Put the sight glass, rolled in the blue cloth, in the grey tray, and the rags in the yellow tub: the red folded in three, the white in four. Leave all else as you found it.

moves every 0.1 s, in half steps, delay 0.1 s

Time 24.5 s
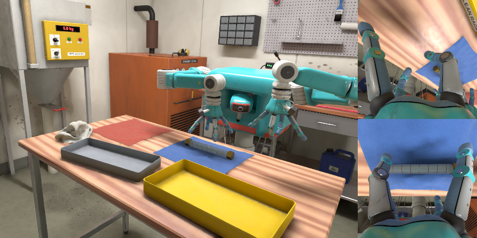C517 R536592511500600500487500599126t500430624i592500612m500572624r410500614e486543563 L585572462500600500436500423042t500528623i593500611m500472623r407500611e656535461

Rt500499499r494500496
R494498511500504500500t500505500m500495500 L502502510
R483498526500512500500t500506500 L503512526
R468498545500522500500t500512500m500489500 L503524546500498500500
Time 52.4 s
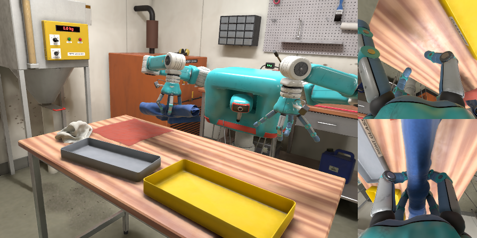C517 R491573521491599488599510512029t500475622i521500622m500518621r479500621e464530592 L586568448500600501436500423042t500528623i596500608m500472623r404500609e655534461

B503500501
B505500502
B506500502
B507500503
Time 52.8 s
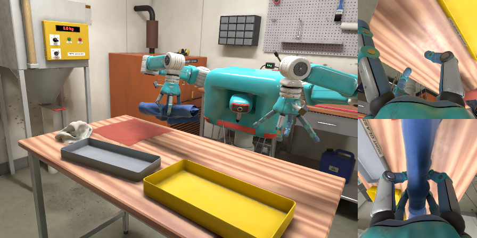C517 R490573520491599488599510512029t500475622i521500622m500518621r479500621e464530591 L585568447500600501436500423042t500528623i596500608m500472623r404500609e654534461

B508500504
B509500505
B510500504
B510501504
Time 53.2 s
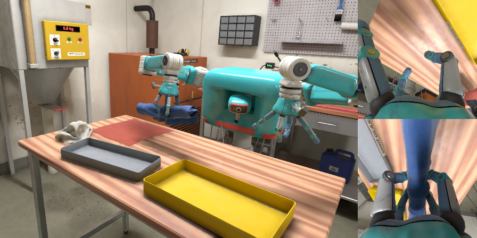C517 R488573516491599488599510513029t500475622i521500622m500518621r479500621e461530587 L584568444500600501437500422042t500528623i596500608m500472623r404500609e653533459

B510501503
B510501503
B510501502
B510501502
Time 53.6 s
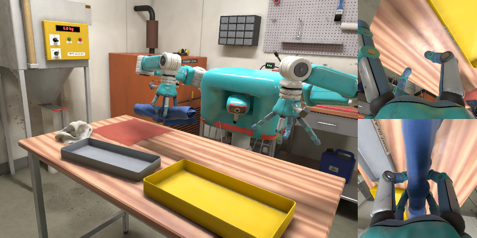C517 R486573512491599488598510514029t500475622i521500622m500518621r479500621e458530583 L583568441500600501438500422042t500528623i596500608m500472623r404500609e652533456

B509501501
B508501501
B506502501
B505502501
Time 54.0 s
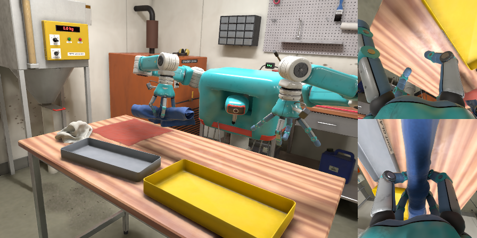C517 R484573508491599488598510515029t500475622i521500622m500518621r479500621e456530579 L581568438500600501438500421042t500528623i596500608m500472623r404500609e650533453

B504502501
hold
hold
B502502501
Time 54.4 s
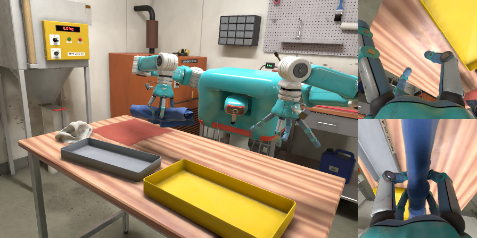C517 R483573507491599488598510515029t500475622i521500622m500518621r479500621e455530577 L581568437500600501438500421042t500528623i596500608m500472623r404500609e649533452

B505502502
B507502502
B509502501
B509502499
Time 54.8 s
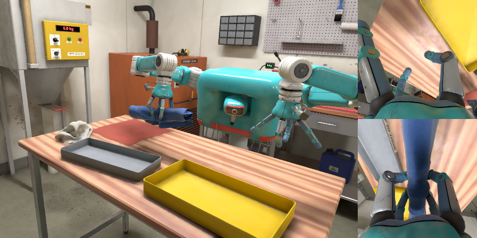C517 R483573504492599488598510516029t500476622i521500622m500518621r479500621e454530575 L581568435500600501439500421042t500528623i596500608m500472623r404500609e649534451

B507502498
B505502498
B503502499
hold
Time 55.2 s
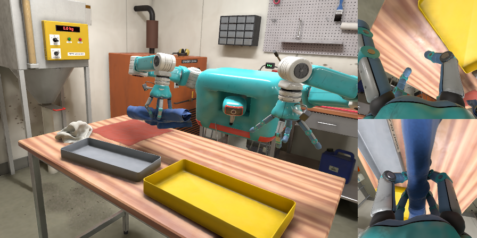C517 R481573502492599488598510516029t500476622i521500622m500518621r479500621e452530572 L579568433500600501439500420042t500528623i596500608m500472623r404500609e648533449

hold
hold
hold
hold
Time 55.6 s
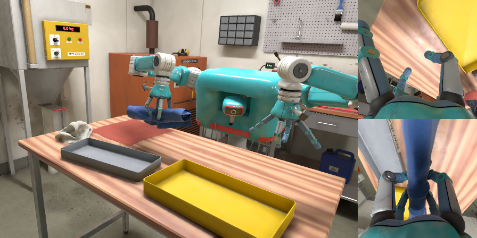C517 R481573502492599488598510516029t500476622i521500622m500518621r479500621e452530572 L579568433500600500439500421042t500528623i596500608m500472623r404500609e647533449

R482500489498498500500 B500500500
R463502477495496503500
R441506463493494506500
R427508454493492506500
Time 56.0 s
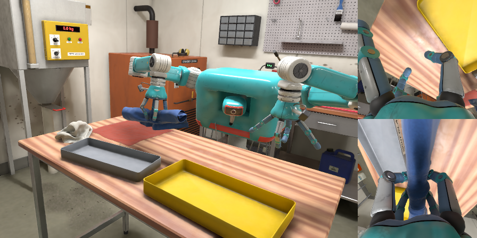C517 R477574499491599486598511517029t500476622i521500622m500518621r479500621e451531572 L579568433500600501439500421042t500528623i596500608m500472623r404500609e647534449

R421510451491492506500
R419510451489492506500
R418508449489492506500m500476486
R420510449491492506500t500518491
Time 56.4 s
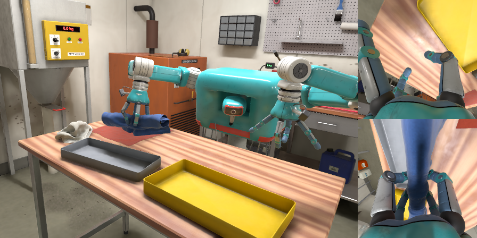C517 R458577487488597478596517522029t500476622i521500622m500518621r479500621e452535570 L579568433500600500439500421042t500528623i596500608m500472623r404500609e647534449

R420510449491492506500
R425508452489492506500
R439504461491494506500
R456502474495496505500t500518492
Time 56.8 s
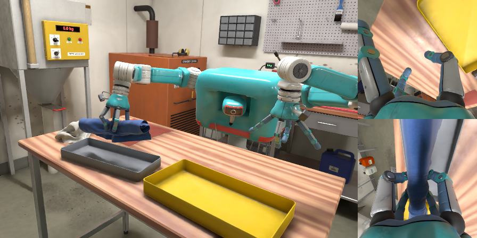C517 R441580476485595471594522527028t500476622i521500622m500518621r480500621e455538564 L579568433500600500439500421042t500528623i596500608m500472623r404500609e647534449

R479498486496498503500
Rm500481489
Ri477500487m500486492r513500493
hold
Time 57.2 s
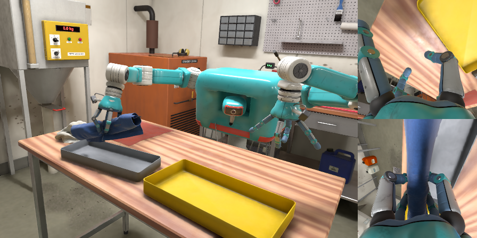C517 R436581473485594469593524528015t500480620i515500620m500509617r490500617e458539560 L579568433500600501439500421042t500528623i596500608m500472623r404500609e647533449

hold
Rt500515494m500485491r514500492
hold
hold
